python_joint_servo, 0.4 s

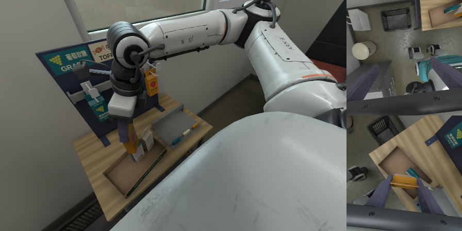R joints 107 47 -97 123 -85 75 29, 412 -120 286, 18 19 -96, 73 -69 0, 56. L joints 8 147 35 90 -24 115 -148, 257 270 626, 0 0 -100, 0 -100 0, 128. Torso joints 391. Base. Head -44 47. Camera 128 -55 620, 50 -47 -73, -69 -72 0
right.servo_j([1.865, 0.817, -1.690, 2.139, -1.482, 1.312, 0.512])
right.gripper.move(0.056)
left.servo_j([0.143, 2.559, 0.606, 1.572, -0.416, 2.010, -2.586])
left.gripper.move(0.128)
torso.move(0.391)
base.move(0.000, 0.000, 0.000)
head.move(-0.760, 0.816)

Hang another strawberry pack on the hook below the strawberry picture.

right.servo_j([1.909, 1.081, -1.750, 2.094, -1.517, 1.374, 0.568])
right.gripper.move(0.054)
left.servo_j([0.143, 2.561, 0.606, 1.567, -0.416, 2.013, -2.587])
torso.move(0.389)
